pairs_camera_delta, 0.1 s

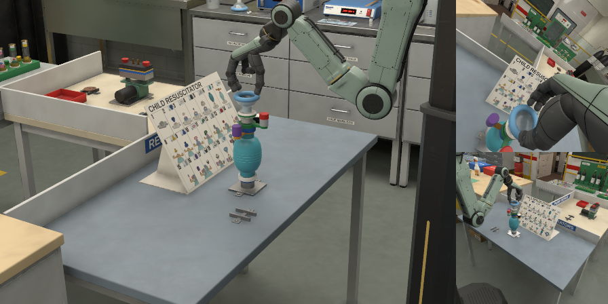R 55 -192 2153, 2 92 39, -81 -21 55, 55, tips 19 19 149, 31 93 150, 8 93 150, -13 49 80. Base. Camera 994, -2 -92 -39

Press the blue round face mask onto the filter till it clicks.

position x=+0 y=+0 z=+0 grip=-6 thumb thumb_x=+0 thumb_y=+2 thumb_z=+0 index index_x=-1 index_y=-4 index_z=-1 middle middle_x=+0 middle_y=-4 middle_z=-1 ring ring_x=+0 ring_y=+0 ring_z=-1 | base forward=+0 left=+0 turn_left=+0.0
